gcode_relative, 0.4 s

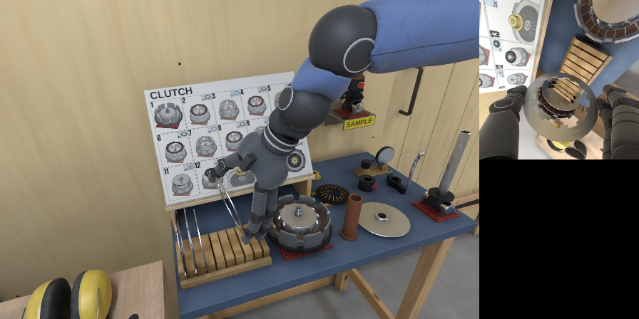R 864 81 180, 41 34 -84, -86 -17 -49, 137, tips 0 -73 184, 15 91 178, -15 83 181. Base. Camera 438 233 535, 80 -33 -50, -41 -91 -6

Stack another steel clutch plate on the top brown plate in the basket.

G91 G1 X-6.1 Y-56.3 Z-2.9 A-29.3 B-7.3 C17.2 S122.4
